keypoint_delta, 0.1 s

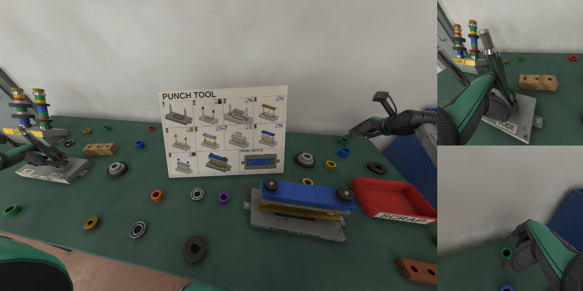R 526 390 480, -33 86 39, 77 0 64, 29, tips 15 16 124, 15 77 126, 6 43 75, -10 40 66, -22 39 60. L -611 386 367, 35 89 29, 49 9 -87, 14, tips 21 -32 124, 24 -62 125, 7 -61 122, -10 -40 64, -21 -39 58. Base. Head 13 33. Camera 445, -3 67 74, 100 4 0

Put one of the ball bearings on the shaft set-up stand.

R500502500500500500500500500t500500500i500500500m500500500r500500500l501500500 L499529502504500488500502496t494501500i500500500m500498504r500500500l500500500 B500500500
